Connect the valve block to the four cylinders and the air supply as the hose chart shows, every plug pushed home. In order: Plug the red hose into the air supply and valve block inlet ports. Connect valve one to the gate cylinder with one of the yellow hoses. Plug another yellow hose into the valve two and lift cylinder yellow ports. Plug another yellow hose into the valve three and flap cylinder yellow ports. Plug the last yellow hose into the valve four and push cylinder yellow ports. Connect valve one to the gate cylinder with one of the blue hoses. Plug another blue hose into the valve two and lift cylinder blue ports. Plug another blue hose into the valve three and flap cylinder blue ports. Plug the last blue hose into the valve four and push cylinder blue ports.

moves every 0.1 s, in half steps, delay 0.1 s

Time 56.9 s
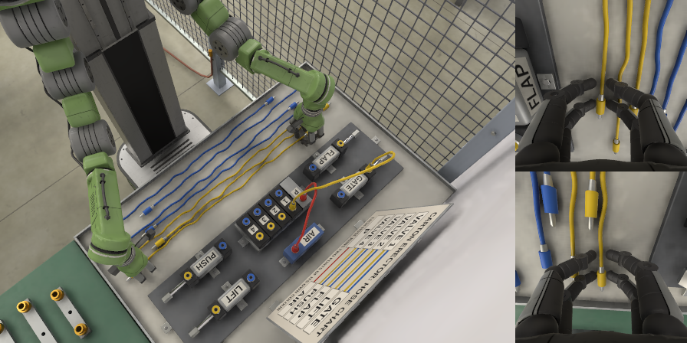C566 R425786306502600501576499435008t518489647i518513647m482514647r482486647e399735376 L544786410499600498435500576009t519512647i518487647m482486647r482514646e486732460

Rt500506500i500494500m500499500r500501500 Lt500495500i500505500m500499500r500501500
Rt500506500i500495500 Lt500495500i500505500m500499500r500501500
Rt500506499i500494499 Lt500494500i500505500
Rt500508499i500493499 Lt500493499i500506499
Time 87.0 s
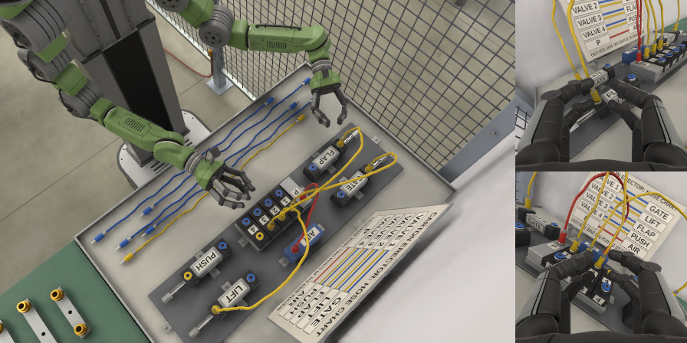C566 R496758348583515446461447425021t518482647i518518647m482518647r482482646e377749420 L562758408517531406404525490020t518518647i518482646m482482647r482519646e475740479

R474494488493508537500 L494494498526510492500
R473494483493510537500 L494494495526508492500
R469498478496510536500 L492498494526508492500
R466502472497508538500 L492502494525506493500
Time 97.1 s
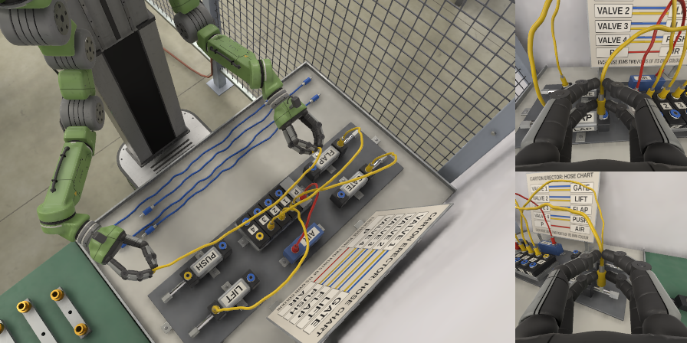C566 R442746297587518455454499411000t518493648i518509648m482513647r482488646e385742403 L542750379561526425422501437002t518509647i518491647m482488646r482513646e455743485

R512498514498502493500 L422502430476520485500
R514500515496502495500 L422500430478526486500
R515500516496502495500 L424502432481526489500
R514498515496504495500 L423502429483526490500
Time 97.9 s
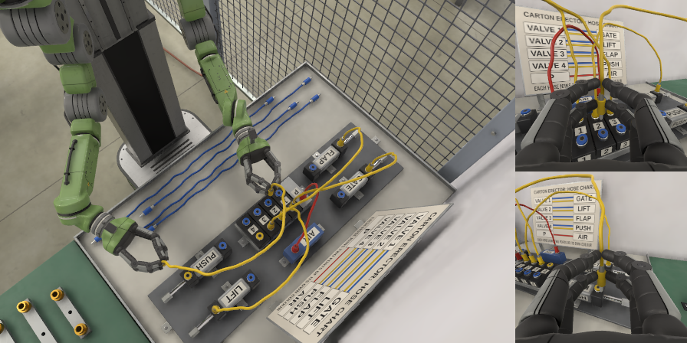C566 R448746302586510450450500414000t518493648i518509648m482513647r482488646e385744411 L511751349537493407407499463001t518508647i518491647m482488646r482513646e460747477

R512506514496508495500 L433502439486512495500
R508508509495508494500 L454502454490498497500
R508512506496508492500 L476502465494486498500
R511512498496508492500 L497502473500474500500
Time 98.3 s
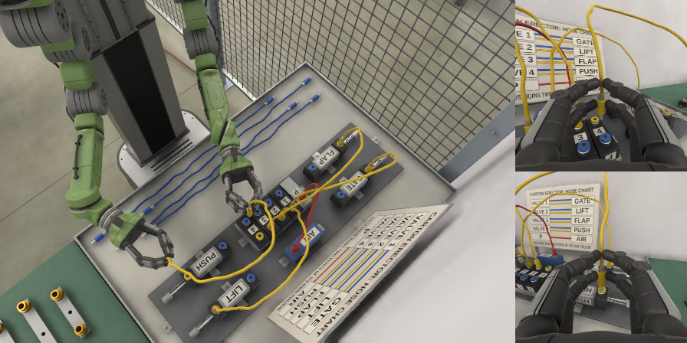C566 R450748304583505444444499417000t518493648i518509648m482513647r482488646e385745415 L499751336533483407406499467001t518508647i518491647m482488646r482513646e461746467

R516512492496506495500 L511504478506466502500
R522514487496506495500 L519506477514464505500
R527516483496506495500 L526506472516466509500
R531516478496504495500 L530506465513468509500
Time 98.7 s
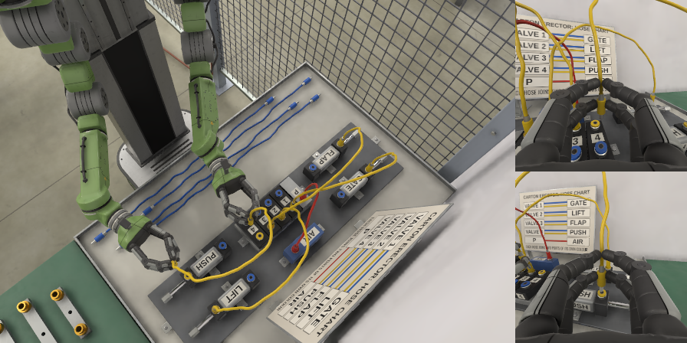C566 R454751301580500440440500420000t518493648i518509648m482513647r482488646e386746413 L502752331554489417416499446001t518508647i518491647m482488646r482513646e460739456

R528516478495502496500 L526504467511472508500
R517508490 L516502482508484503500
R504500501 L505498496503494502500
hold
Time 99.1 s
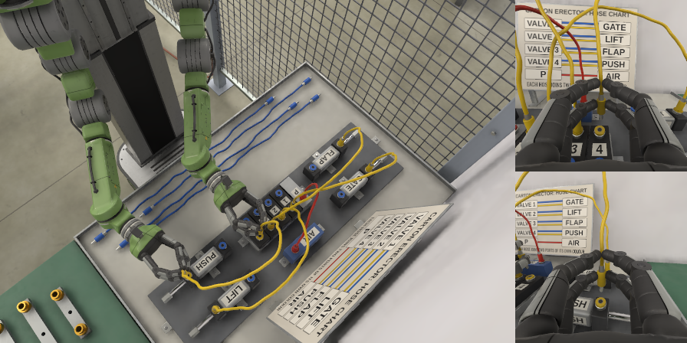C566 R459754297579497439439499420000t518493648i518509648m482513647r482488646e387747409 L507754325567497426426500433001t518508647i518491647m482488646r482513646e460734446

hold
hold
hold
R501498498 L502498501
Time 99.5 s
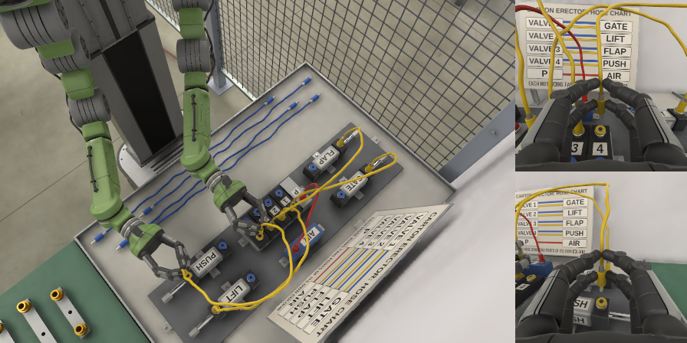C566 R459754298579497439439499421000t518493648i518509648m482513647r482488646e387747409 L507754326567497426426499433001t518508647i518491647m482488646r482513646e460734446

hold
R500496503
hold
hold
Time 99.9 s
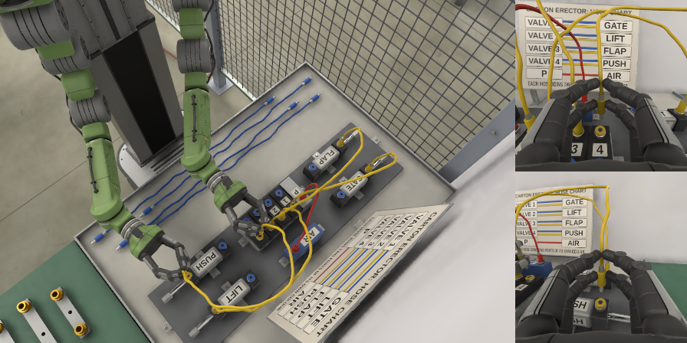C566 R459754297579497439439499420000t518493648i518509648m482513647r482488646e387747409 L507754325567497426426499433001t518508647i518491647m482488646r482513646e460734446

hold
L500498503
hold
hold
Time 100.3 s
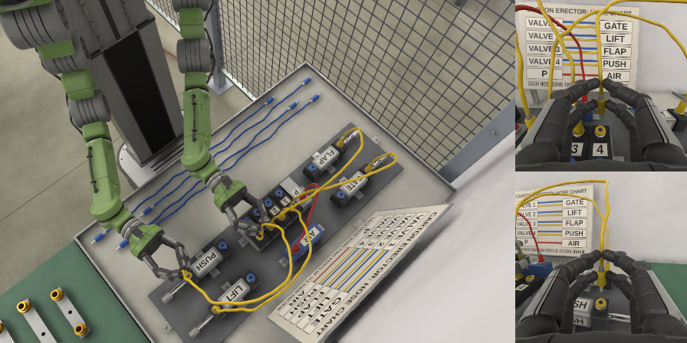C566 R459753297579497439439499421000t518493648i518509648m482513647r482488646e387747409 L507754326567497426426499433001t518508647i518491647m482488646r482513646e460734446

R499514504500500497500 L500514503500500497500
R501528506 L500528503
R501530506 L500530503498498499500
R500520503 L499522502
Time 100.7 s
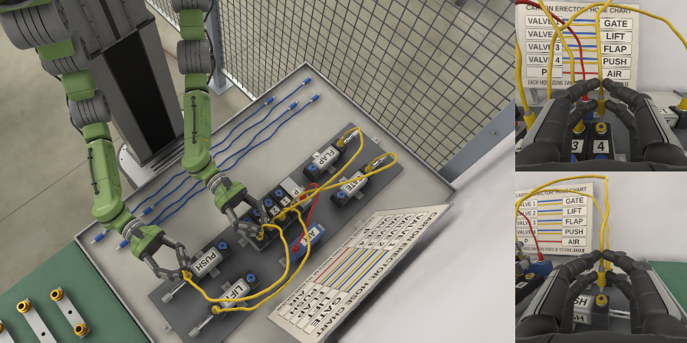C566 R459757298579496439439500421000t518494648i518509648m482513647r482488646e387748409 L507758326567496426426500432001t518508647i518491647m482488646r482513646e460735445

R499516504 L498518503500500500500
R500516507 L498514503
hold
L499504504
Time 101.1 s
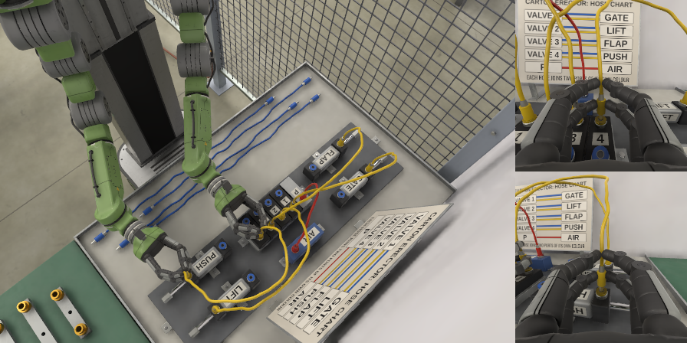C566 R459761298579496439439500421000t518494648i518509648m482513647r482488646e387749409 L507761326568496427427500432001t518508647i518491647m482488646r482513646e460736444

R500502503
hold
hold
hold
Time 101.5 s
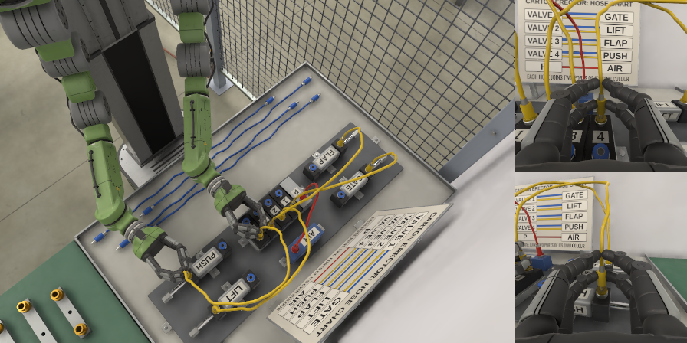C566 R459761298579496439439500421000t518494648i518509648m482513647r482488646e387749409 L507761326568496427426500432001t518508647i518491647m482488646r482513646e460736444

R500508503502500501500 L500510503
R500516503t500522488i500470483m500471485r500527486 L502518501502500501500t500479488i500530483m500525487r500475487
R500526503503500502500t500530480i500458470m500459473r500539474 L502526501503500502500t500470481i500541471m500536476r500464477
R500532503505500504500t500531479i500457468m500458471r500540473 L500532503505500504500t500469480i500542469m500538475r500462475
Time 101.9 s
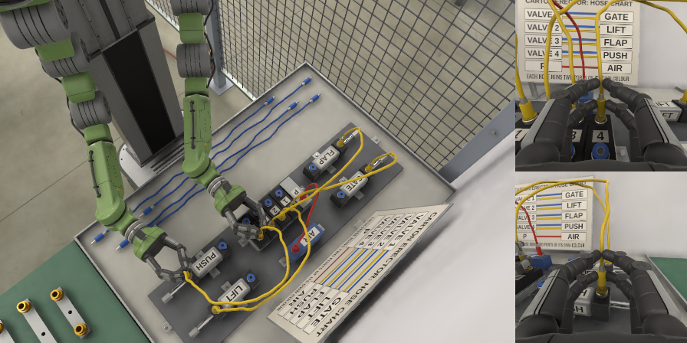C566 R459763298579496439439500421000t518494648i518509648m482513647r482489646e387749408 L507763326568496427426500432001t518508647i518491647m482489646r482513646e460736442

R500532503505500506500 L500532503506500505500
R500536503 L500538503
R500540503 L500540503
R502536501505500504500 L502536501505500504500
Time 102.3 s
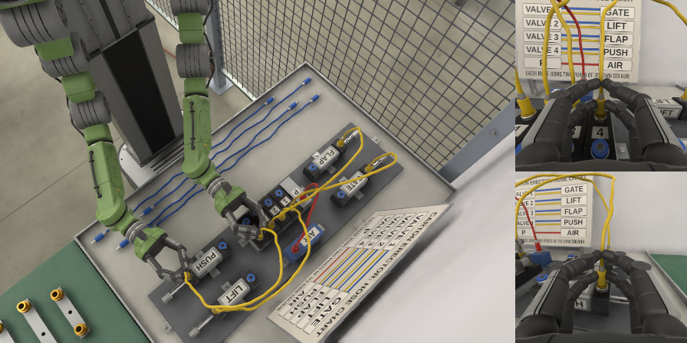C566 R459764298579497439439499421000t518494647i518508647m482512647r482489646e388749407 L507765326568497427427500432000t518508647i518492647m482489645r482512645e460736441

R502536501506500505500 Lm500538475
hold
L502536501
hold
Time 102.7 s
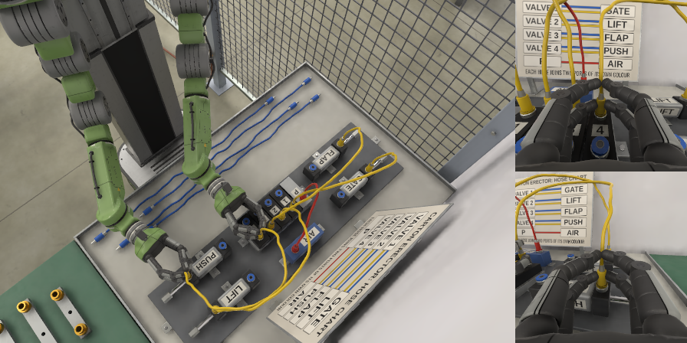C566 R459764298579497439439499421000t518494647i518508647m482512647r482489646e388749407 L507765326568497427427499432000t518508647i518492647m482489646r482512645e460736441

hold
R502514501504500501500 L503514502504500501500
R502494501503500500500 L503494502503500500500
R502492501 L502490501
R500492503
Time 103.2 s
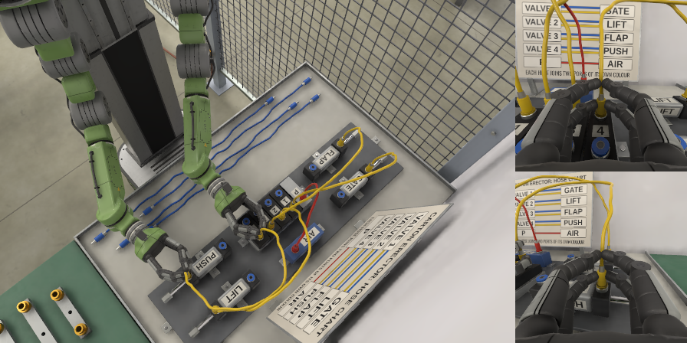C566 R459764298579498439439500421000t518494647i518508647m482512647r482489646e387749409 L507764325568498427427500432000t518508647i518492647m482489645r482512645e460736443

Rm500459472
hold
hold
hold
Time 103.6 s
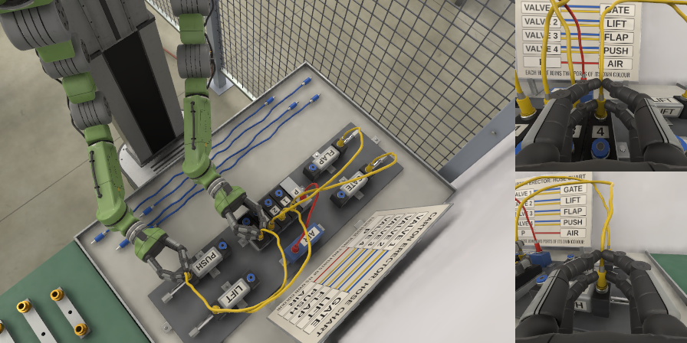C566 R459764298579498439439500421000t518494647i518508647m482512647r482489646e387749409 L507764325568498427427500432000t518508647i518492647m482489645r482512645e460736443

R500496503i500458469 L500496503i500540470m500537475r500464476
R499498504t500521486i500468479m500468481r500530482 L499498504t500478486i500530480m500529483r500472484
R496498505t500503495i500491493m500488494r500510495 L498498506t500496496i500509494m500510496r500490496
R494498508t500490499i500508499m500504500r500495500 L496498509t500508499i500492500m500495501r500504501
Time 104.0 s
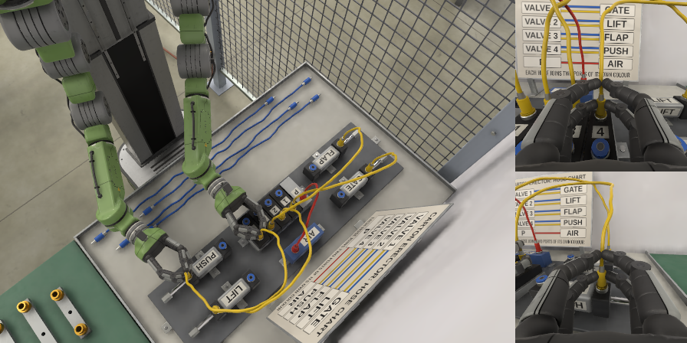C566 R459764298579498439439500421000t518493647i518508647m482512647r482489646e387749409 L507764325568498427427500432000t518508647i518492646m482489646r482512645e460736443

R484496515t500489500i500511500m500506500r500493501 L487496518t500510500i500489500m500493501r500506501
R477494521t500489501i500512501m500506500r500493501 L479494525t500510500i500487501m500493501r500506501
R483498517t500495500i500506500 L485498521t500504501i500493501r500504501
Rt500499500i500502500m500501500r500499500 Li500498500m500499500r500501500
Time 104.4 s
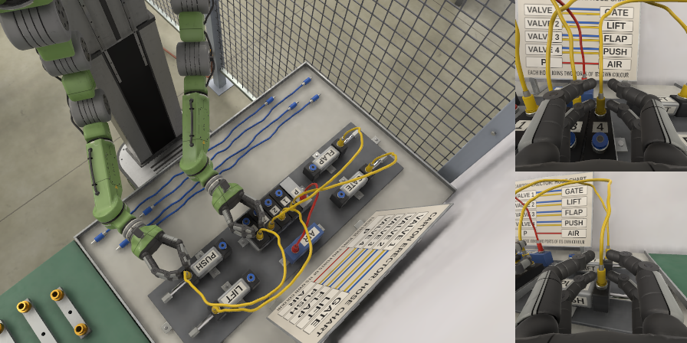C566 R456763301579498439439500421021t518481647i518518647m482518647r482482647e386749412 L504763329568498427426500432021t518519646i518482646m482482647r482518647e459737447

Rt500501500i500499500 Lt500499500i500501500
hold
hold
hold
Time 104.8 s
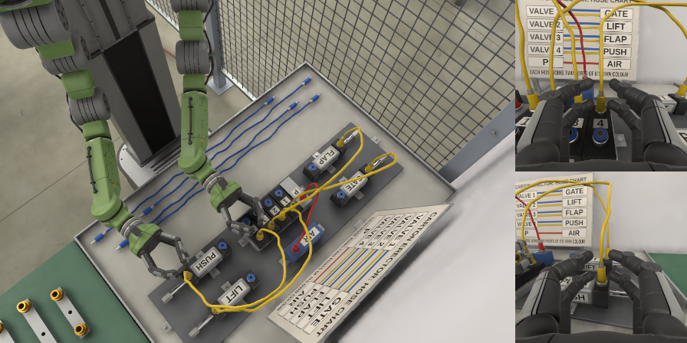C566 R456764301579498439439500421021t518482646i518518646m482518647r482482647e386749412 L504764329568498427427500432021t518518647i518482646m482482647r482518646e459737447

R498496506 L498498506
R498496506
R499498504 L499500504
hold
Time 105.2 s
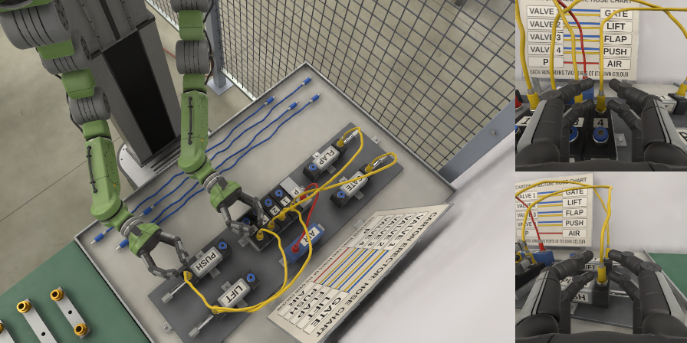C566 R455763301579498439439500421020t518482646i518518646m482518647r482482647e386749412 L504763329568498427427500432021t518518647i518482646m482482647r482518646e459737447

R500500503
hold
B496500500
B483500500
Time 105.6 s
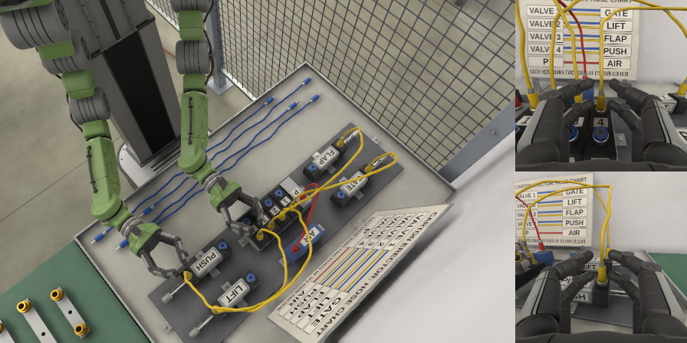C566 R455764301579498439439500421020t518482646i518518646m482518647r482482647e385749413 L504764329568498427427500432021t518518647i518482646m482482647r482518646e458737448

B468500500
B461500500
B464500500
B477500500
